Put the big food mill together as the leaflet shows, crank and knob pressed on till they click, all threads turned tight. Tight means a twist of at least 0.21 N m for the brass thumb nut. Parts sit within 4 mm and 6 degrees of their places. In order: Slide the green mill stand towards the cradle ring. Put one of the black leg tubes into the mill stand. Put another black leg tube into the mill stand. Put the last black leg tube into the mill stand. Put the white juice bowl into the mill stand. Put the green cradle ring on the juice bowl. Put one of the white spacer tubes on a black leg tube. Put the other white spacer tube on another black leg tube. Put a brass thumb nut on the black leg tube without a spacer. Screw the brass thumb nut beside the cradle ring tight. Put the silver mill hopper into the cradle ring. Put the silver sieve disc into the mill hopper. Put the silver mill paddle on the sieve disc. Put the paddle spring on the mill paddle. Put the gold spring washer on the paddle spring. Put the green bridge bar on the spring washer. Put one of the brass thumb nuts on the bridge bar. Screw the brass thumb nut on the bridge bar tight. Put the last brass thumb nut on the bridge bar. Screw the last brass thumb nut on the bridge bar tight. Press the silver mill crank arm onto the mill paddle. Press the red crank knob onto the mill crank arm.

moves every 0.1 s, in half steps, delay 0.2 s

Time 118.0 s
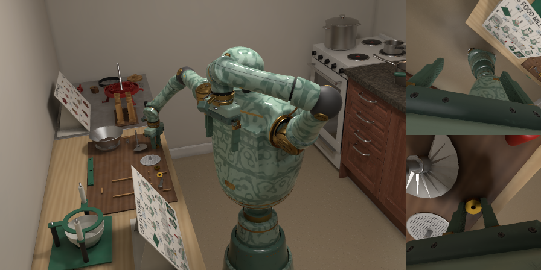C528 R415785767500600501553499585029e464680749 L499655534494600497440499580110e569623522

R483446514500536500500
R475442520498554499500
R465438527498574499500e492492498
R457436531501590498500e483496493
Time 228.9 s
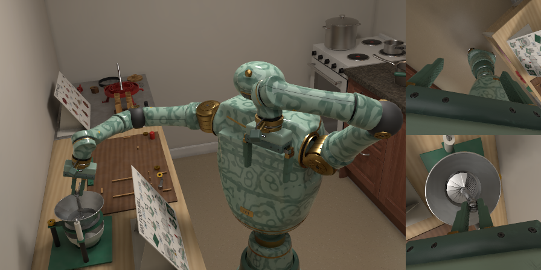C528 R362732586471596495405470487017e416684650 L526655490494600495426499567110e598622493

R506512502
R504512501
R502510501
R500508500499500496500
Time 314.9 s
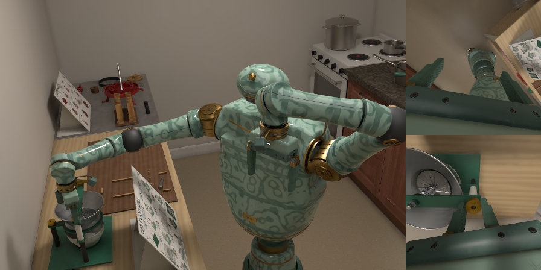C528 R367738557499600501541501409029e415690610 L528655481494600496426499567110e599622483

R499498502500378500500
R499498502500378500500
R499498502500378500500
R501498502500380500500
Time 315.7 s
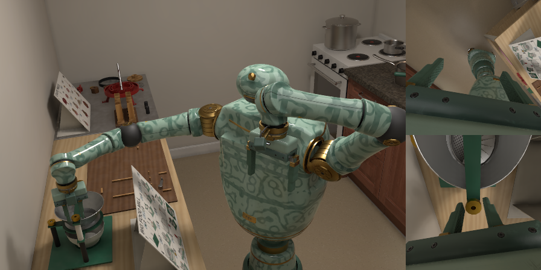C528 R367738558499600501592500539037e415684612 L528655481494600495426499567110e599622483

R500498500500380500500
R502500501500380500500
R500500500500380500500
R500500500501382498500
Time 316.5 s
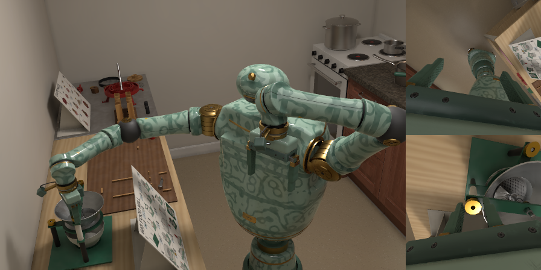C528 R366738558499600502437498577037e414679611 L528655481494600495426499567110e599622483

R500500500500380500500
R501500498500380500500
R500498500501382498500
R502498501501382498500
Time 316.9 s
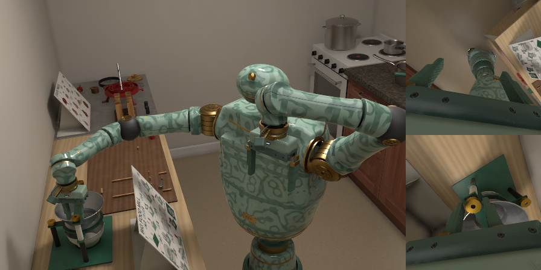C528 R366738558499600501400499501037e414677612 L528655481494600495426499567110e599622483

R502498501498380499500
R502500501498380499500
R499500502500396500480
R500498500500478500500
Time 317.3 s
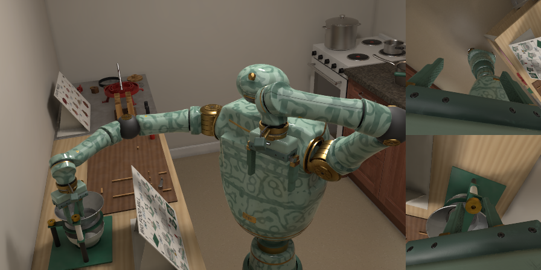C528 R367737557499600501435500424037e414676612 L528655481494600495426499567110e599622483

R499498502500566500500
R499498502500610500500
R499498502500620500500
R499498502502620501500e501514498
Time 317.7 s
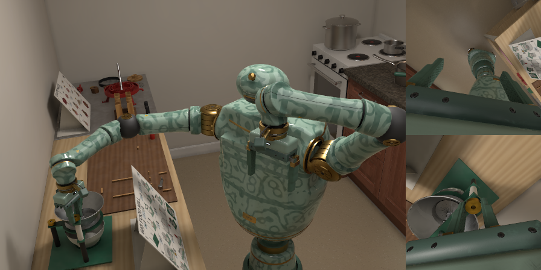C528 R367738558499600501451500413029e414675612 L528655481494600496426499567110e599622483

R499498502502620501500
R499498502500620500500
R499498502500620500500
R499498502500618500500
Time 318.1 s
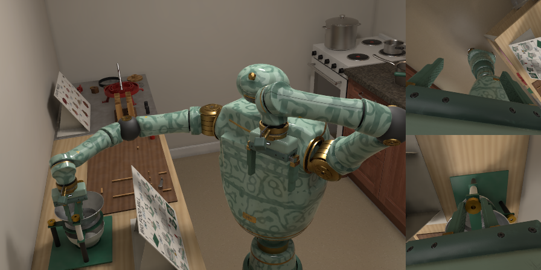C528 R367738558499600501402500481029e414678612 L528655481494600495426499567110e599622483

R499498502500618500500
R499498502502620501500
R499498502502620501500
R499498502501620502500
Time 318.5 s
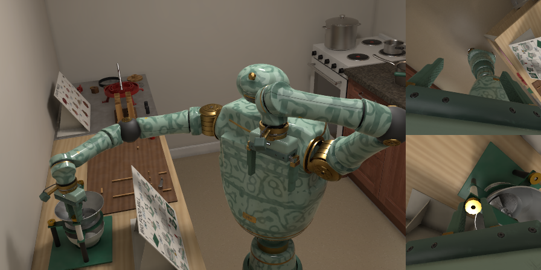C528 R367738558500600501422499563029e414680612 L528655481494600496426499567110e599622483

R499498502501618502500
R499498502502620501500
R499498502502620501500
R499498502502620501500
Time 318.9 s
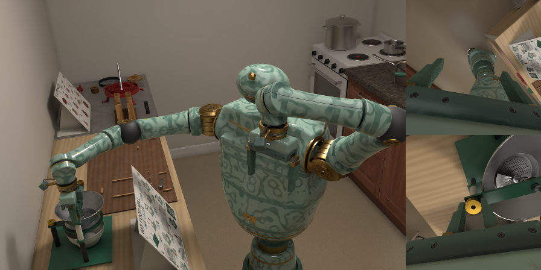C528 R367738557499600501497499600029e414681612 L528655481494600496426499567110e599622483

R499498502502618501500
R499498502502618501500
R499498502502620501500
R499498502502620501500
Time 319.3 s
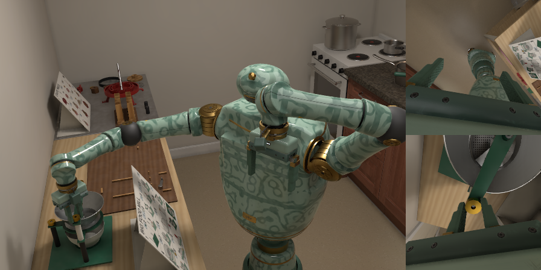C528 R367738557499600501575500566029e415684612 L528655481494600496426499567110e599622483

R499498502500620500500
R499498502500620500500
R499498502500618500500
R499498502500618500500e502518494
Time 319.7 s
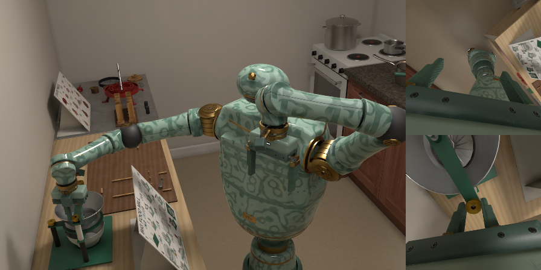C528 R367738557499600501599501485029e415686611 L528655481494600496426499567110e599622483

R499498502500604500510
R499498502500524500508
R500498500500434500500
R500498500500388500500
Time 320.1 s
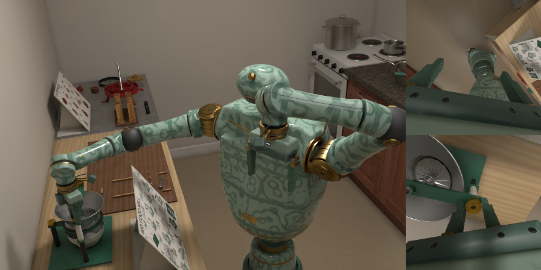C528 R367738558499600501556501417039e415689611 L528655481494600496426499567110e599622483

R502500501500380500500
R502500501500382500500
R502498501500382500500
R502498501500382500500
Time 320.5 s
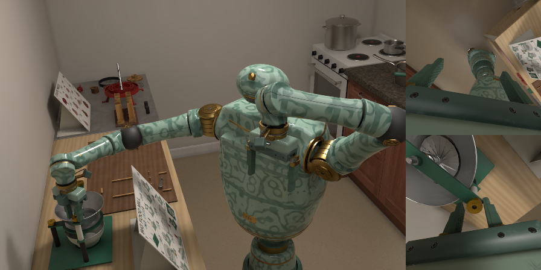C528 R366738558499600501594501466037e415687611 L528655481494600495426499567110e599622483

R500498500500382500500
R499500502500380500500
R499500502500380500500
R502500501500382500500
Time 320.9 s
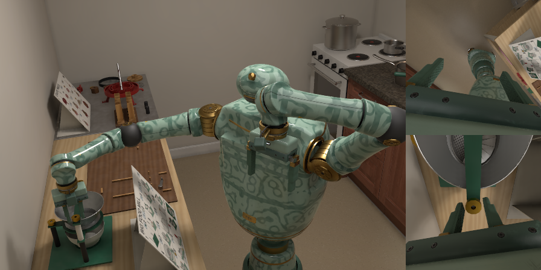C528 R367738558499600501587500550037e415684612 L528655481494600495426499567110e599622483

R502498501500382500500
R502498501500380500500
R500498500501380498500
R500500500501382498500
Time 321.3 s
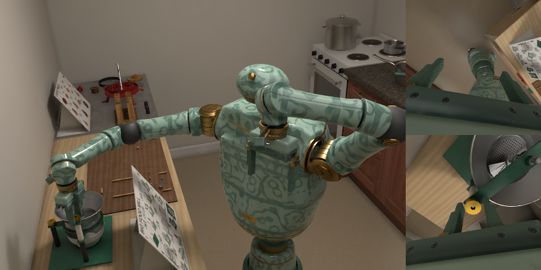C528 R367738558499600501518499598037e414682612 L528655481494600495426499567110e599622483

R500498500498382499500
R502498501498380499500
R502498501500380500500
R500500500500382500500
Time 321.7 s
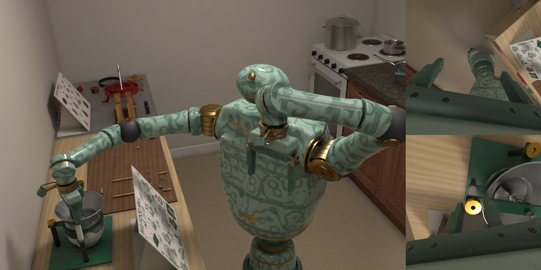C528 R366738558499600501436499577037e414679612 L528655481494600496426499567110e599622483

R500500500500382500500
R500498500500382500500
R502498501501380498500
R502500501501380498500
